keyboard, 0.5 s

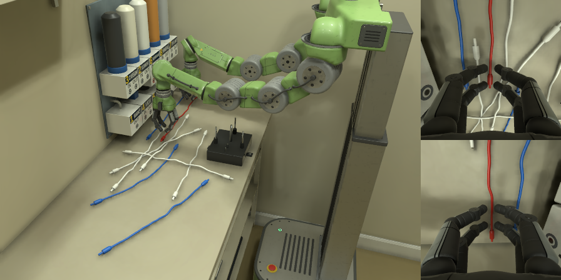R -86 825 1702, -1 100 0, -96 -1 29, 11, tips 18 -13 146, 18 14 146, -18 14 146, -18 -14 147. L -181 824 1400, 0 100 0, 95 0 -30, 10, tips 18 13 147, 18 -13 146, -18 -13 147, -18 13 147. Base. Camera 1691, 0 54 84, 100 -1 0

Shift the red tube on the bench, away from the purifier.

R> s1 L> s1 B 0 -20 0.0
